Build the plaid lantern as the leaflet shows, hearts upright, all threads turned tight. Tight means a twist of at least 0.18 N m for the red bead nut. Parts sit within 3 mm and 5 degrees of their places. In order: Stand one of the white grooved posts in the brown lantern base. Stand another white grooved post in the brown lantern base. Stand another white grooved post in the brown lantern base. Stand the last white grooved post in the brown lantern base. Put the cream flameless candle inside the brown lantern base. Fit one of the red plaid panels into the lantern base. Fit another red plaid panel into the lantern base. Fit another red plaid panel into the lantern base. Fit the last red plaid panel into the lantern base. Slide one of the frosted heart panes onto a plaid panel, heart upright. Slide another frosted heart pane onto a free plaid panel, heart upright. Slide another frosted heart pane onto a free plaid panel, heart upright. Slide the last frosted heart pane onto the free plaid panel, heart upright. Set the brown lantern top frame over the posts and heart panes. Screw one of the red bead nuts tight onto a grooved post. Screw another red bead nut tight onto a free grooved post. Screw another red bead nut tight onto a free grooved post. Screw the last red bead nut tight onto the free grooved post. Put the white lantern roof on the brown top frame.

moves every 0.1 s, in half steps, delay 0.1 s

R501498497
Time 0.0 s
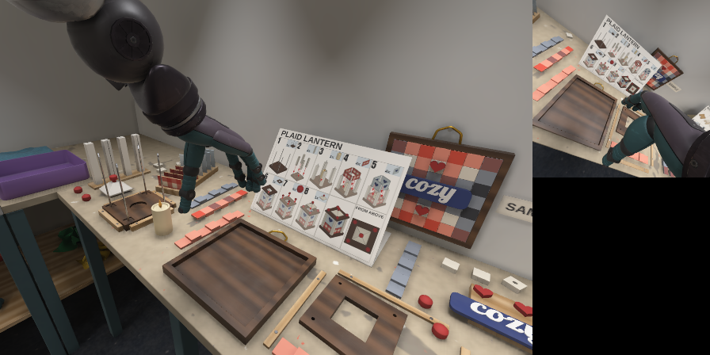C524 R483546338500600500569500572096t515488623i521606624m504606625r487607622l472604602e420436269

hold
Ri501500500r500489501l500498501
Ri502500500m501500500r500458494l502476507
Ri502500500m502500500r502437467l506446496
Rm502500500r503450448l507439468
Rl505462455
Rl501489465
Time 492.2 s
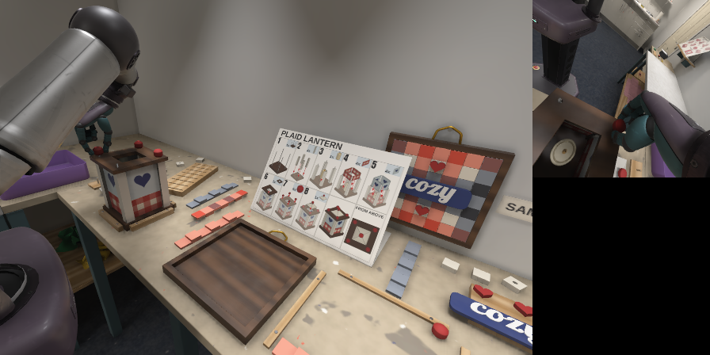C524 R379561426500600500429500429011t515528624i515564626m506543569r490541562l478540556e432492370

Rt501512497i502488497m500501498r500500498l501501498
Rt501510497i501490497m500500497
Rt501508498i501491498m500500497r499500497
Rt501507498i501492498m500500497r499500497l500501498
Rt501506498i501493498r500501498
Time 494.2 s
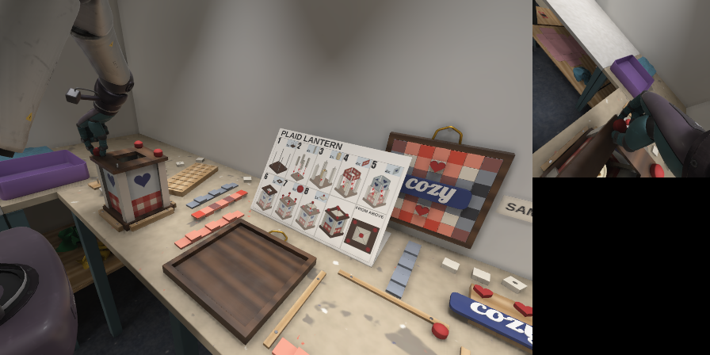C524 R379562426501600499410501543011t514528624i515564625m507544568r490541561l479540555e434471347

R502498499503608501500t503514496i502487496m500500499r500501498l500500499
R502498499503596501500t503517495i503483494m500500497l500501498
R502496499503586501500t502515496i502483495m500500497r500500497
R501496497502582499500t501515496m500500497r500501497l500501498e400484460
R501496497502578499500t501516495i502482494m500501498l500501498
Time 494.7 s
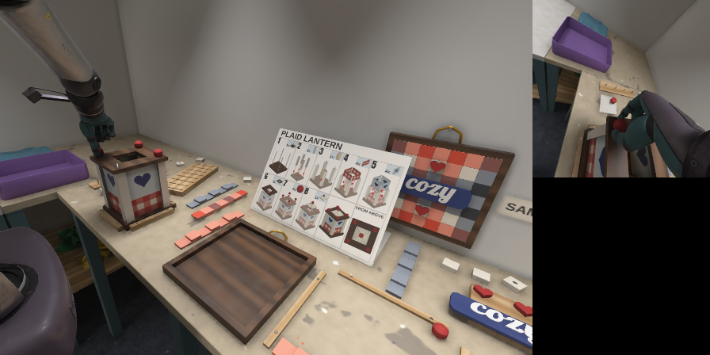C524 R378563427500600499460501592009t516530624i515563625m507544566r490541559l478541554e415461334

R501496497502578499500t502514496i503484495m500501498l500501498e409498474
R502496499502580499500t501510497i502487496r499501498
R502496499502584499500t501508498i502489497m500501499
R502496499501590497500t501507499i501490498
R502496499501602497500t501506499i501491498
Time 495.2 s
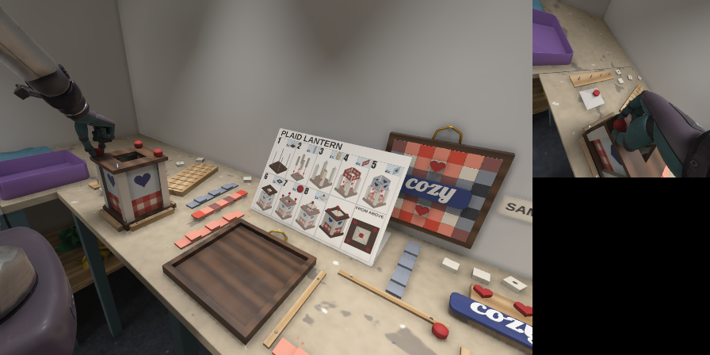C524 R378562427499600499515501599010t515529624i516564626m507545563r490543556l478542551e396460328

R502496499501616497500i501492498m500500501r500500501l501499500
R502498499501624497500t500504499i500493498m500499502r500499502l501499501
R503498498501628497500t499503499i500495498m500499503r500499503l501499502
R503498498501630497500i500496499m500499503r500499503l501499503
R502496496502630499500t500503499m499500504r500499503
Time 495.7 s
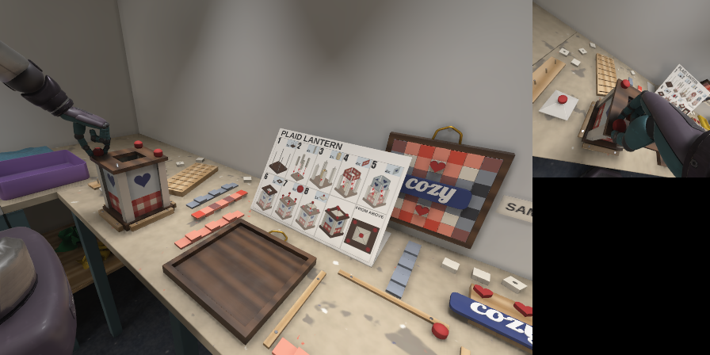C524 R379562427499600500582501557011t515527624i515563625m507544565r490542558l479541553e376468331

R501498497500630500500t501507499i501495499r500499503l500499502
R502498496500624500500t501509498i501492498m500500501r500500501l500500501
R502500496497606499500m500500498r500501498l500500499
R501500494497582499500t501507498i501493498
R499500496498550501500t501506499i500494499
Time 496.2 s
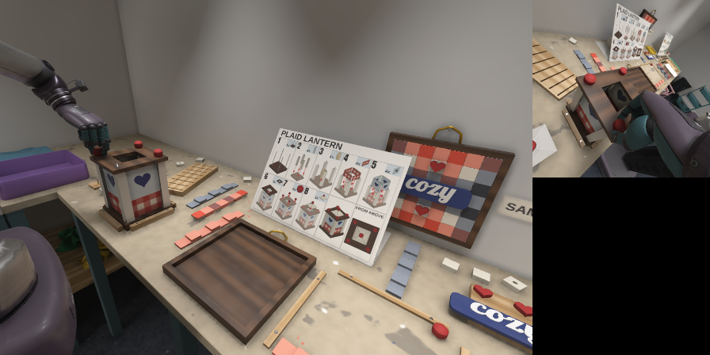C524 R379562427500600501597500476011t515528624i515564626m506544567r490542560l478540554e365483345

Rt501505499i500495499m500500501r500500501
hold
Rl501500501
Rt501504499i501495499m500500501
R501498497t500503499i500496499m500500502r500499501
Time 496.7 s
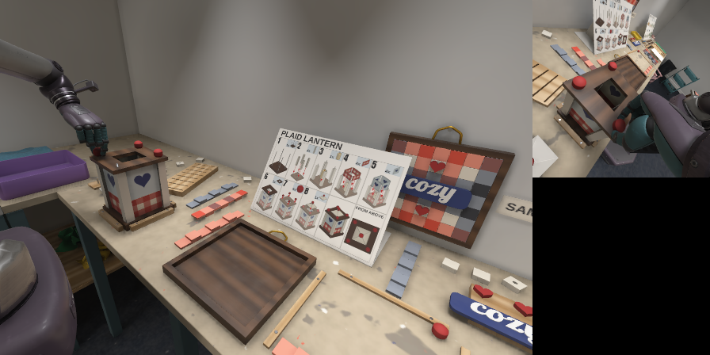C524 R379562427500600500592500461011t515528624i515564626m506544568r490542561l479540555e365487350

Rt500501500i500498500m500500501
Rt499500500i499500500m500500499r500500499l500500499
Rt500498500i500502500r500501499
Rt500496500i500504500
Rt500492500i500509499m500500502r500500502l500500502
Rt500496500i500507499r500498503l500499504
Ri500504499r500498503
Ri501500500m500500505r500499503l501499503
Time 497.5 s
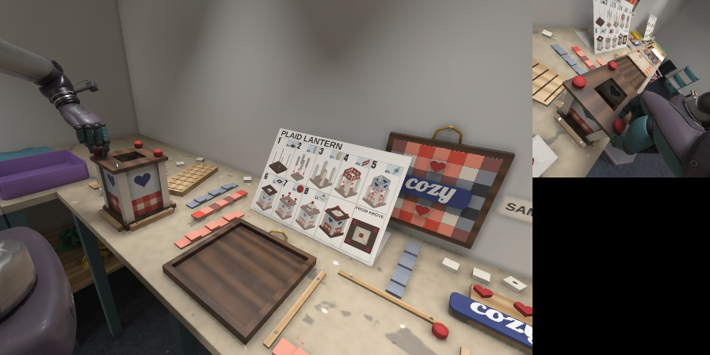C524 R379562427500600500592500461022t515521624i515573625m507544569r490540562l478539557e365487350

R501492497i500499500
R501482497r500500502l500500502
R501468497500486500500l500500501
R499458496501466502500r500500501
R499462496501432504500
